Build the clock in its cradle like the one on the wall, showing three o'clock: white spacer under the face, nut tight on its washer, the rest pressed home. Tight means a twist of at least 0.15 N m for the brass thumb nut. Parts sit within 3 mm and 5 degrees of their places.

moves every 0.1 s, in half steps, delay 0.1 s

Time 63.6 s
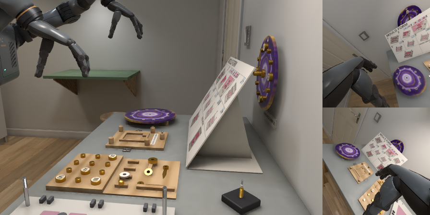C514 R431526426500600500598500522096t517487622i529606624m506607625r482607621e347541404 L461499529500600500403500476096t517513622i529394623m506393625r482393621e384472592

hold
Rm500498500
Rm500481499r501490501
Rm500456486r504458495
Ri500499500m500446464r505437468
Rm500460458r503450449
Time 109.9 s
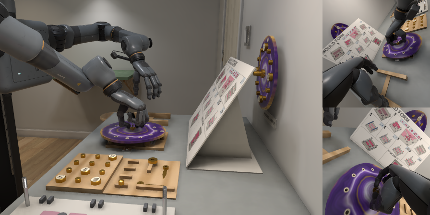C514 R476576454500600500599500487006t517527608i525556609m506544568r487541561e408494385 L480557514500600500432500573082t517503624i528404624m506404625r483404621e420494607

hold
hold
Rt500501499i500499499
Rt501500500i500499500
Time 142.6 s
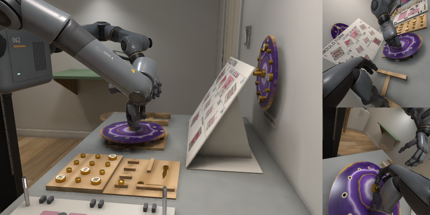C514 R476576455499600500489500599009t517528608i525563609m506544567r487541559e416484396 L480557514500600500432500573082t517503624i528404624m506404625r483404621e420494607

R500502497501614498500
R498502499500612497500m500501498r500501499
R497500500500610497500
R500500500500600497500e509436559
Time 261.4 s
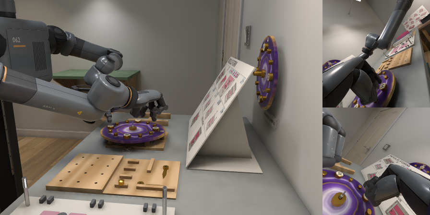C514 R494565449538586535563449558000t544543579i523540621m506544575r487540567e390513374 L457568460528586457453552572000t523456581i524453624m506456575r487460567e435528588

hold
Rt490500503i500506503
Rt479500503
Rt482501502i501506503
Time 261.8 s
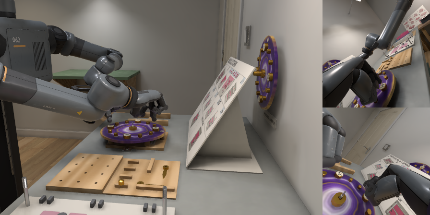C514 R494565449538586535563449558000t540543580i523542622m506544575r487540567e390513374 L457568460528586457453552572000t523456581i524453624m506456575r487460567e435528588

hold
hold
hold
Rt497500500
hold
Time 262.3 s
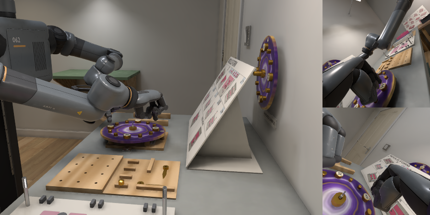C514 R494565449538586535563449558000t526544581i523547624m506544575r487540567e390513374 L457568460528586457453552572000t523456581i524453624m506456575r487460567e435528588

Rt498500500
R500506500 L500500500
R498520499 L502504501
R498528499 L504508501
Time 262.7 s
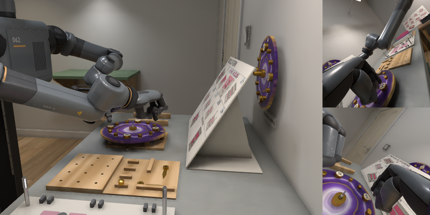C514 R494565449538586535563449558000t523544581i523547624m506544575r487540567e390513374 L457568460528586457453552572000t523456581i524453624m506456575r487460567e435528588

R500522500 L503510500
R502516501 L500512500
R500516500 L499516502
R500516500 L500516500
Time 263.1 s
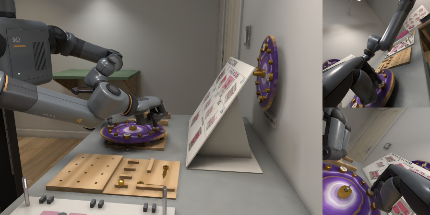C514 R494570449538586535563449559000t523544581i523547624m506544575r487540567e390517374 L457570460528586457453552572000t523456581i524453624m506456575r487460567e435529588

hold
R500508500
hold
hold
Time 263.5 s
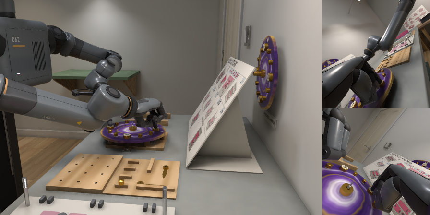C514 R494572449538586535563448558000t523544581i524548624m506544575r487540567e389518375 L457571460528585456454552572000t523456581i524452624m506456575r487460567e434530587

L502516501i500502499e486526501
L503524500e477542502
L502528501e480538499
L503530500e487526497
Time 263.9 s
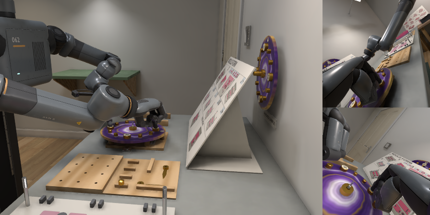C514 R494572449538586535563448558000t523544581i524548624m506544575r487540567e389519374 L457571460528585456454553571000t523456581i524451624m506456575r487460567e432534588

Ri500498499 L504530498e493518497
L505528497
R503516500i500499500 L504516498
R503524500i500501500 L504504498i500505498
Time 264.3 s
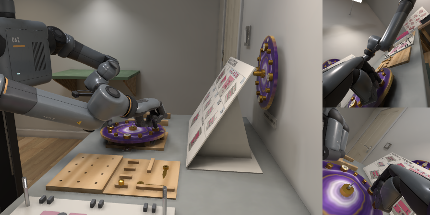C514 R494571449538586535562448558000t523544581i524548624m506544575r487540567e390519375 L457572461529584455454554571000t523456581i524450625m506456575r487460567e430536589

R501528498i500499500 L505502497
R501530498i500498499 Li500506498
Ri500495498 Li500506498
R504526501i500496498 Li499507497
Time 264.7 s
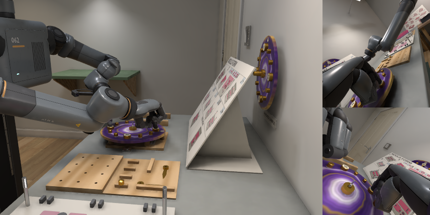C514 R493572448539585536562447558000t523544581i524550625m506544575r487540567e389520375 L457571460528585456454552572000t523456581i524452624m506456575r487460567e432535588

R503516503i500497499 Li500505498
R502504501 L502502501
R503490503 L503492503
R501478498i500496498 L503480505
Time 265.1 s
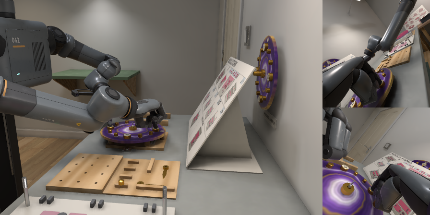C514 R494572449538585536563448558000t523544581i524549624m506544575r487540567e389519374 L457571460528585456453552572000t523456581i523454623m506456575r487460567e432535588

R492480481i500495498 L506480518i500502499
R483492463i500498499 L510492532i500499500
R482498459 L515498538
R483500463 L517502539
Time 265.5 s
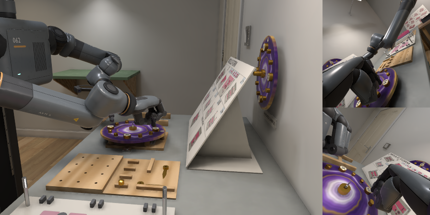C514 R492569445538586535563449559000t523544581i523544622m506544575r487540567e387515373 L459568464528586457453552572000t523456581i523456622m506456575r487460567e431531592

R490506477 L511508524
R498512493 L504512508
R500518500 L500516500
R500518500 L500518500e490522497
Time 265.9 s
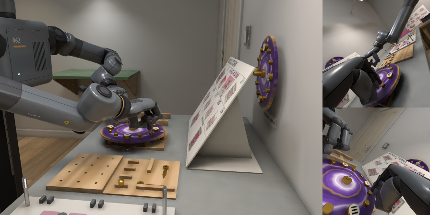C514 R490570440538586535563449559000t523544581i523545622m506544575r487540567e384514371 L461569470528586457453552572000t523456581i523455623m506456575r487460567e429527596

R500510500 L500512500
Ri500502501 Li500498501
Ri500502501 Li500499501
hold
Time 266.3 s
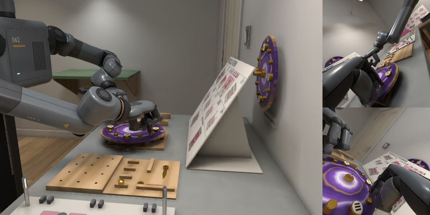C514 R490571440538586535562448559000t523544581i523545623m506544575r487540567e384515371 L461571470528585456454552572000t523456581i523454623m506456575r487460567e427530596

Li500501500
Li500499500
Li500499500
L501510498i500501500
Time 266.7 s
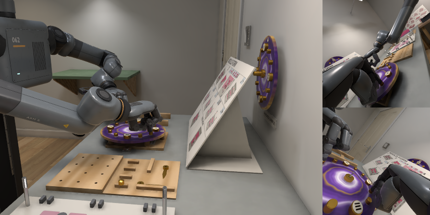C514 R490571440538586535562448559000t523544581i523546623m506544575r487540567e384515371 L461571469528585456454552572000t523456581i523453624m506456575r487460567e427530596

L501518498i500501500
L503524500i500498501e490524497
L503528500i500501499e487528497
Ri500501500 L504528498e490524497
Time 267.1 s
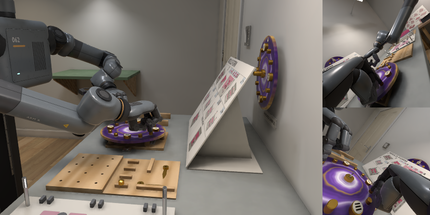C514 R490571440538586535562448559000t523544581i523547624m506544575r487540567e384515371 L461571470528585456454553572000t523456581i524452624m506456575r487460567e426532596

L507528498i500502499
L508528499i500504499
L504528501
L503528500
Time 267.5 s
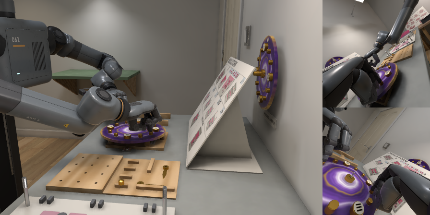C514 R489571440538586535562448559000t523544581i524548624m506544575r487540567e384515372 L461572470528585455454553571000t523456581i524451624m506456575r487460567e425533596

Ri500497499 L504528495i500505498
R504510498 L503524493
R505516497i500495498 L504512495i500505498
R504524495 L505504497
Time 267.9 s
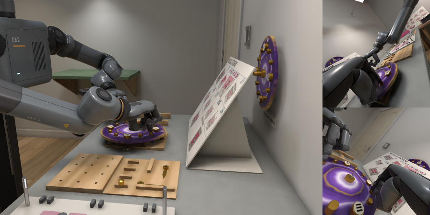C514 R490571440538586535562448559000t523544581i524547623m506544575r487540567e384515372 L461572470529585455454553571000t523456581i524451624m506456575r487460567e425534596

R504528495i500494498 L505502497i500505498
R503528497i499493497 Li500505498
R503528500i499491496 Li500505498
R503528500
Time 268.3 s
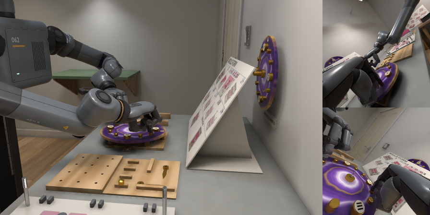C514 R489572440538585536562447558000t523544581i524547624m506544575r487540567e383517372 L461571469528585456454552572000t523456581i523453623m506456575r487460567e426533596

R501528496i499491496 L504506501i500506498
R501528493i499490496 Li499506497
R505528494i499489495 Li500505497
R508524496i499490495
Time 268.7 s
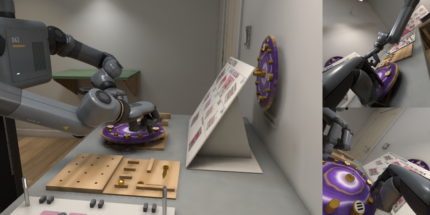C514 R489572440539585536562447558000t523544581i523547624m506544575r487540567e383517372 L461571469528585456454552572000t523456581i523454623m506456575r487460567e426533596

R504514495 L503506500i500506498
R502502494i499491495 L504502498i500505498
R501488496i499492496 L504490498i499507497
R495480493i499493496 L506478502i500505497
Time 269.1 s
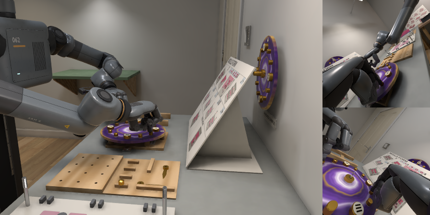C514 R490571440538585536562448559000t523544581i523543622m506544575r487540567e384515372 L461571470528586456453552572000t523457581i523455623m506456575r487460567e426533596

R481482485i500502501 L517482514i500502499
R469494478i501507504 L528492526i500499500
R465498474i501508504 L534500528i500499501
R469502478 L531502522i500498501
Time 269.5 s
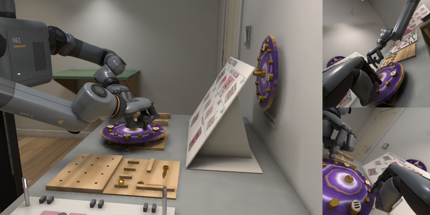C514 R486568437538586535563449559000t523544581i523542622m506544575r487540567e380512370 L465568472528586457453551572000t523458581i523455623m506456575r487460567e427527598

R483508489 L518510512
R495514496i500501500 L506514505
R500518500 L500518500
R502516501 L500516500
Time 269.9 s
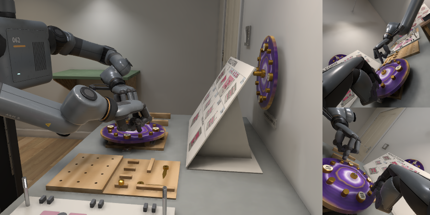C514 R482570434538586535563449559000t523543581i523547624m506544575r487540567e375511369 L469569475528586457453552572000t523456581i524452624m506456575r487460567e427524599

L499510502
hold
Ri500502501 L500506500
hold
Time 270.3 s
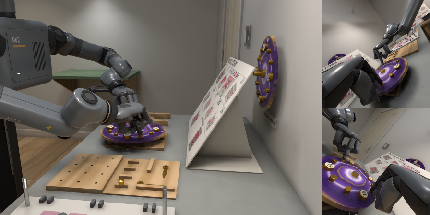C514 R482571434538586535562448559000t523543581i523547624m506544575r487540567e376513369 L469571476528586456454552572000t523456581i524452624m506456575r487460567e426526599

Ri500501500 L500508500i500502499
L500516500
L500524500i500503499
L502528501i500501500
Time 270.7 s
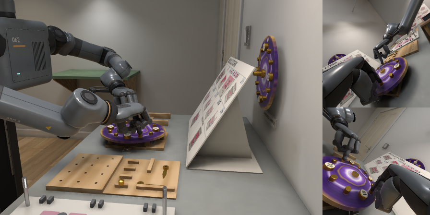C514 R482571434538586535562448559000t523543581i524547624m506544575r487540567e376513369 L469571475528585456454552572000t523456581i524450625m506456575r487460567e426526599

L503528500i500502499
R503506500i500502501 L506528499i500505498
Li500505498
Ri500501500 L503528503i500504499
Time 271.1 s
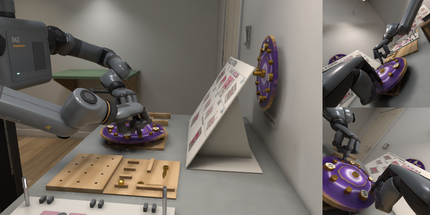C514 R482571434538586535562449559000t523543581i523547624m506544575r487540567e376513369 L469572475529585455454553571000t523456581i524450625m506456575r487460567e426527599

L500528503i500504499
L500528497
R504508498 L502524494i499508497
R504516498 L503510497i499509497
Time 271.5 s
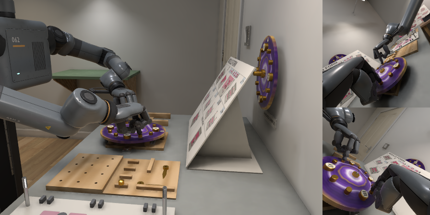C514 R482571434538586535562449559000t523543581i523547624m506544575r487540567e376513369 L468572476529585455454553571000t523456581i524449625m506456575r487460567e425527599

R503524497i500502501 L503502500i499509496
R503528497 L503502500
R503528500
R503528503i500498499
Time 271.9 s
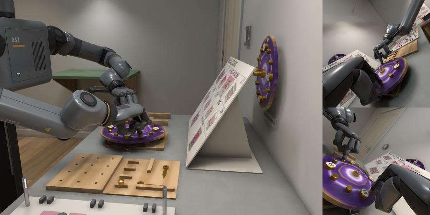C514 R482572434538585536562448559000t523544581i524550625m506544575r487540567e375514369 L468571475528585456454552572000t523457581i523454623m506456575r487460567e426526599

R503528503i500497499
R501528498i500497499
R501528496 L504504501
R505528497i500497499
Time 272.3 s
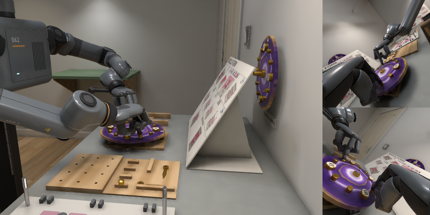C514 R482572434539585536562447558000t523544581i524549625m506544575r487540567e375514369 L468571475528585456454552572000t523457581i523454623m506456575r487460567e426526599

R510522498i500496498 Li500504498
R507510498i500495498 L504506498
R501498498 L504500498
R501486498i500498499 L504488498
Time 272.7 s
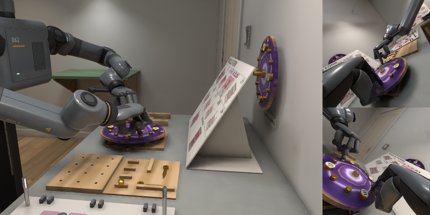C514 R482572434538585536562448559000t523543581i524548624m506544575r487540567e376513369 L468571476528586456454552572000t523457581i523454623m506456575r487460567e426526599

R496478499 L508478499
R477482497i500501500 L522482502i500501500
R460492496 L536494506i500499500
R455500495i500502501 L543500507
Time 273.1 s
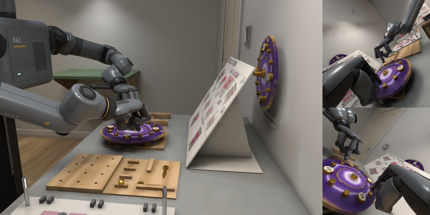C514 R480568434537586535563449559000t523543581i523546623m506544575r487540567e373510368 L471568476528586457453551572000t523457581i523455623m506456575r487460567e427523599

R461504494 L539502506i500498501
R480508496i500501500 L522508502
R494514501i500499500 L507514501
R499518502 L500518500
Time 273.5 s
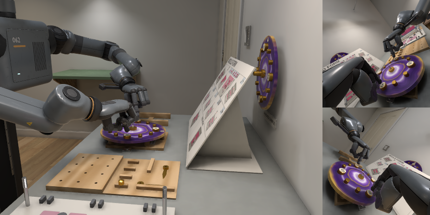C514 R472569433538586535563449559000t523543581i524548624m506544575r487540567e366509367 L478569477528586457453551572000t523457581i523453624m506456575r487460567e430519597

R500516500 L498516499
L500510500
R501506498 Li500501500
hold
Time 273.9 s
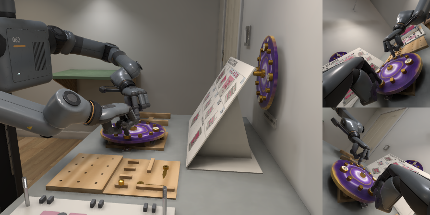C514 R472571433538586535562449559000t523544581i524548624m506544575r487540567e366511367 L478571477528586456454552572000t523456581i524452624m506456575r487460567e430521597

R501506498i500499500
L500510500i500502499
L500518500
L502526501i500503499
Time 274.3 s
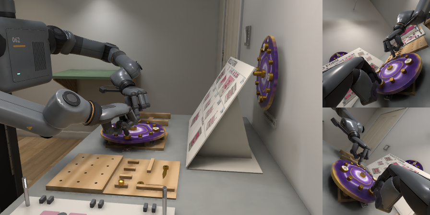C514 R472571433538586535562449559000t523544581i524548624m506544575r487540567e366511367 L478571476528585456454552572000t523456581i524452624m506456575r487460567e430521597

L502528501
L502532501i500502500
R503506500502500501500i500499500 Li500504498
R503508500 L501526498i500505498
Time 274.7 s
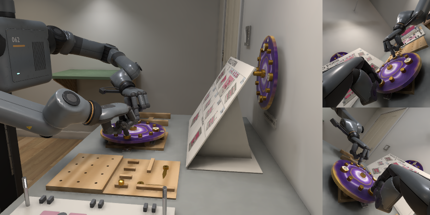C514 R472571433538586535562449559000t523544581i523547624m506544575r487540567e366512367 L478572477529585455454553571000t523456581i524451625m506456575r487460567e429522597

R504516498 L501512498i500504499
R504524498i500498499 L503504500i500505498
R503526497 L503504500
R501528498i500497499
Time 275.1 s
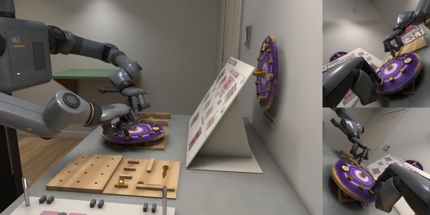C514 R472572433538585536562448559000t523544581i524548624m506544575r487540567e366512367 L478571477528585456454552572000t523456581i524452624m506456575r487460567e430521597

R503528500i500499500
R504524501i500497499 L503506503i500503499
R504512501i500495498
R504498501 L503502503
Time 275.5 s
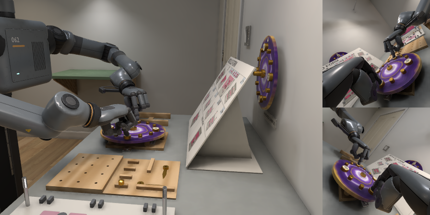C514 R472572433538585536562447558000t523544581i524549625m506544575r487540567e366513367 L478571477528585456454552572000t523456581i524453624m506456575r487460567e430521597

R504484501 L504488501i500505498
R496478502i500496499 L507478498
R477482507i500499500 L519482490i500502499
R463492514i500501500 L534494484i500498501
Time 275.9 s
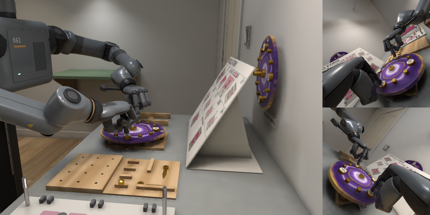C514 R472569433537586535563449559000t523544581i523545623m506544575r487540567e366510367 L479569477528586457453551572000t523456581i523456623m506456575r487460567e430519597

R461500517i500501500 L539500480i500497501
R467504515 L537502483
R481508508i500501501 L520508491
R493514502 L506514499i500499500
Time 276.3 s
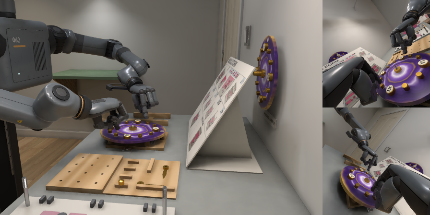C514 R464569436537586535563449559000t523543581i523547624m506544575r487540567e359510367 L487568473528586457453551572000t523457581i523453624m506456575r487460567e436516592

R499516502 L499518502
R500516503 L499516502
R500510500i500499500
Ri500501501
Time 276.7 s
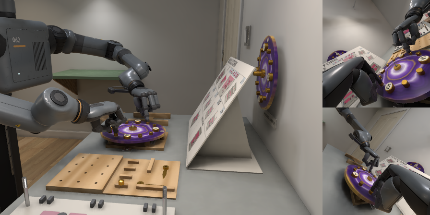C514 R463572437537586535562449559000t523544581i524547624m506544575r487540567e359513367 L487571473528586456454552572000t523457581i523453624m506456575r487460567e436518591

Ri500499500
hold
L502510501
L502518501
